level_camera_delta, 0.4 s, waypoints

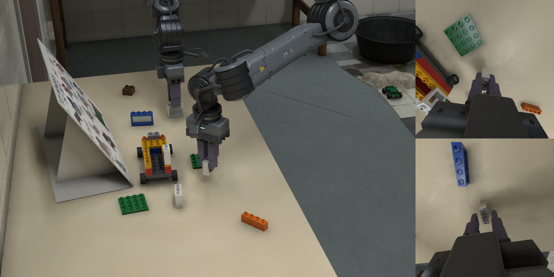R -120 870 1745, 0 100 0, -23 0 97, 29. L -21 869 1397, 0 100 0, 87 0 -50, 15. Base. Camera 925, -1 50 87, 100 3 0

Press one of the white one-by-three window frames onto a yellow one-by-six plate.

R499524500500501500471 L468443499499483500485 B500500500
